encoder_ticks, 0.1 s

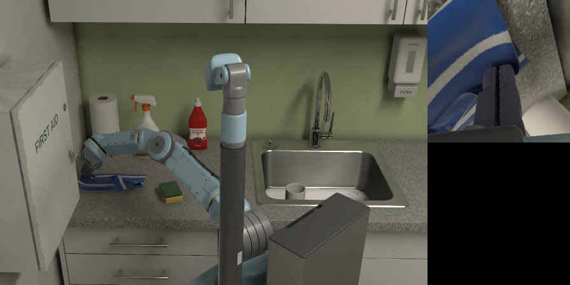R joints 13 74 38 46 -64 46 -101, 865 -8 936, 53 0 -85, 79 36 49, 1. Torso joints 586. Base. Camera -704 869 1957, 64 -62 -45, -70 -71 0
2196,2887,2485,2567,1320,2574,904,1,586,0,0,2048

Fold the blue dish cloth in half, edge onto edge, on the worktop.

2194,2890,2473,2567,1321,2530,988,0,586,0,0,2048
